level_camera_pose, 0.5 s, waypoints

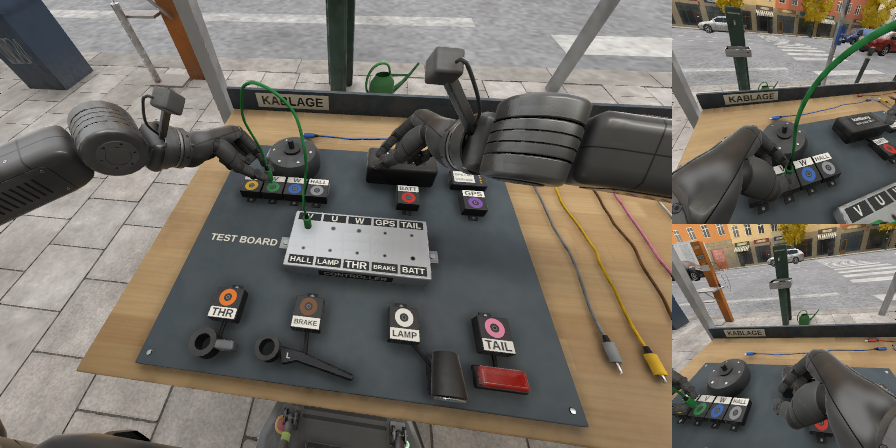R 69 290 338, -64 74 20, 29 0 96, 2, tips 15 34 124, 16 59 125, 6 43 72, -10 40 64, -21 39 58. L -140 342 362, 64 77 -8, -13 0 -99, 0, tips 14 -36 125, 16 -59 126, 7 -44 66, -10 -42 59, -22 -41 53. Base. Camera 420, -2 82 57, 100 2 0
R517573334436574520529500596002t500500500i500500500m500500500r500500500l500500500 L465586340564577492487500401000t500500500i500500500m500500500r500500500l500500500 B500500500

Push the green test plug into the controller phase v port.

R517573334436574520529500596004t500499500i499502500m500500502r500500502l500500502 L465588341564577492487500401000t502490497i501510497m500500499l501500499
